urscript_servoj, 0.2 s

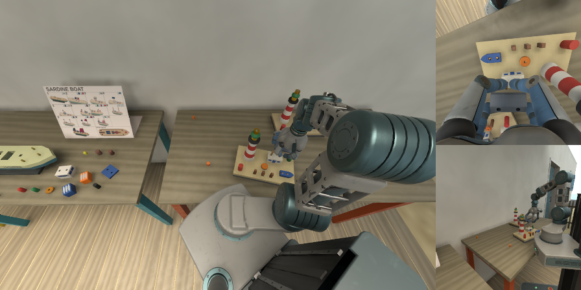R joints 127 -78 -4 132 1 49 -41, 141 -347 160, 3 -5 -100, 99 -16 3, 63, tips 0 -16 157, 16 0 158, 0 66 158, -66 0 158. Torso joints 593. Base. Head -35 54. Camera -1 121 755, 48 -34 -81, -58 -82 0
servoj([2.2139, -1.3630, -0.0686, 2.2993, 0.0212, 0.8565, -0.7107])
rq_move(155)
set_thumb([0.000, -0.016, 0.157])
set_index([0.016, 0.000, 0.158])
set_middle([0.000, 0.066, 0.158])
set_ring([-0.066, 0.000, 0.158])
set_torso([0.593])
set_base([0.000, 0.000, 0.0000])
set_head([-0.6157, 0.9479])

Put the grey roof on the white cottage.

servoj([2.2125, -1.3814, -0.0531, 2.3608, 0.0042, 0.7894, -0.7625])
rq_move(178)
set_thumb([0.000, -0.016, 0.158])
set_index([0.016, 0.000, 0.157])
set_middle([0.000, 0.053, 0.158])
set_ring([-0.053, 0.000, 0.158])
set_base([0.000, 0.000, -0.0004])
